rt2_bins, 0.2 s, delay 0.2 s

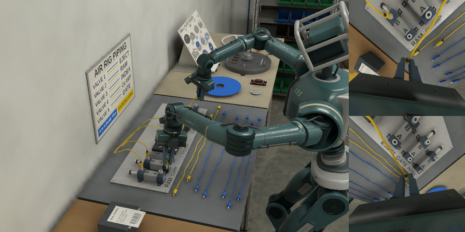R 560 -196 153, 14 -18 -97, 85 -47 21, 12. L 566 312 145, 13 19 -97, -86 -46 -20, 12. Base. Camera 146 1530 1129, 26 -81 -52, -96 -29 -2

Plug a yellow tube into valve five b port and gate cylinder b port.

0 146 111 134 151 118 115 255 146 107 134 104 115 141 254 128 128 128
